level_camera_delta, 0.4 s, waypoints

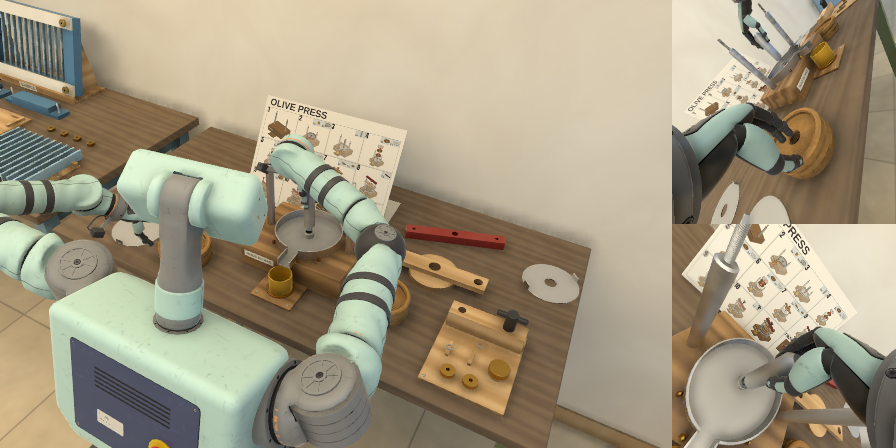R -27 755 1035, 1 100 0, 46 0 89, 20, tips 12 22 105, 18 56 106, 4 54 105. L -390 858 996, 20 98 7, -90 21 -37, 28, tips 13 -19 104, 20 -60 106, 5 -60 105. Base. Camera 1720, 3 62 78, 100 -5 0

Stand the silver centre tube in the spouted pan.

R500510501502500501485t503521494i499484495m500495498 L500500500t500500500i500500500m500500500 B500500500
